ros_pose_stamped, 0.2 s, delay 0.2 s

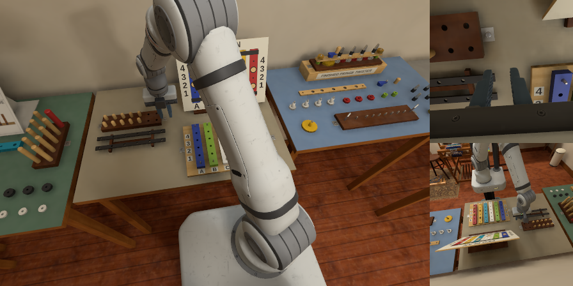R 557 237 64, 0 0 -100, -1 -100 0, 24. Base. Camera -7 138 675, 55 -9 -83, -16 -99 0
pose: {position: {x: 0.5568, y: 0.2368, z: 0.0642}, orientation: {x: 1.000, y: -0.003, z: 0.002, w: 0.000}}
gripper: {position: 0.0235}
base: {forward: 0.0000, left: 0.0000, turn_left: 0.000}

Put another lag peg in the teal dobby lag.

pose: {position: {x: 0.5807, y: 0.3314, z: 0.0579}, orientation: {x: 1.000, y: -0.003, z: 0.002, w: -0.002}}
base: {forward: -0.0002, left: 0.0000, turn_left: 0.000}
